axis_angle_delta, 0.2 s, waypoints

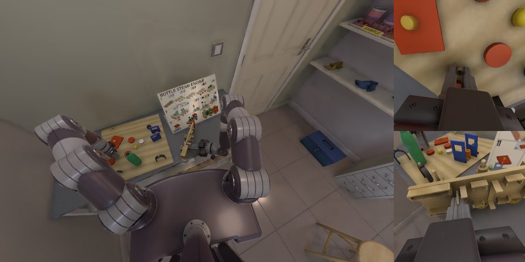R 360 -38 65, 40 81 -42, 89 -45 0, 4. L 414 447 25, -1 -1 -100, -63 -78 1, 16. Base. Camera 11 -12 836, 51 -10 -85, -19 -98 0

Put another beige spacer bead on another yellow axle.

right position: 0.0 0.0 0.0; rotation: 0.69 -0.73 -0.01 0.3; gripper: 0.0
left position: 0.1 -0.1 1.6; rotation: -0.05 0.06 -1.00 1.0; gripper: 0.0
base: 0.0 0.0 0.0
